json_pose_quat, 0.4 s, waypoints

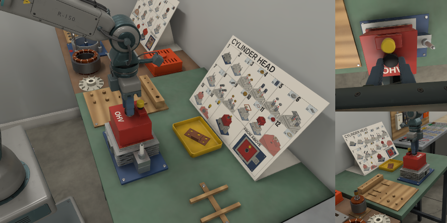R 440 -99 975, 1 0 -100, -20 -98 0, 28. Base. Camera 188 -606 1454, 46 59 -66, 81 -58 5
{"arm": {"position": [0.440, -0.099, 0.975], "rotation": [0.002, 0.995, -0.103, 0.003], "gripper": 0.028}, "base": [0.000, 0.000, 0.000]}

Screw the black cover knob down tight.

{"arm": {"position": [0.442, -0.094, 0.974], "rotation": [-0.001, 0.879, -0.477, 0.000], "gripper": 0.015}}
